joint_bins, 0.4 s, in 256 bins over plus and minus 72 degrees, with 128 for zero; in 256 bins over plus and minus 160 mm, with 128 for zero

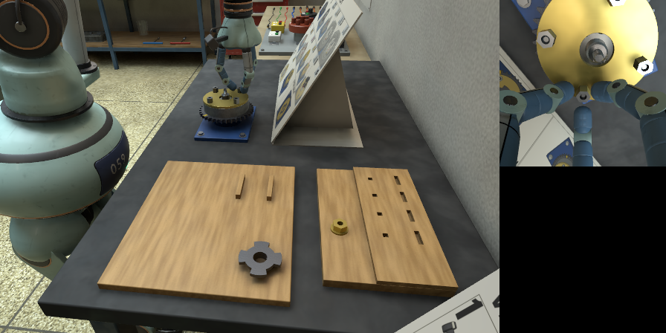R joints -24 13 126 -6 34 -91, 329 154 948, -1 -1 -100, -50 86 0, 19, tips 0 -18 146, 15 9 146, -15 9 147. Torso joints 282. Base. Camera 443 -610 1246, -11 82 -57, 99 11 -3

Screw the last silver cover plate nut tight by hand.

128 128 129 128 127 53 16 128 132 128 125 125 128 131 125 128 128 128 128 128
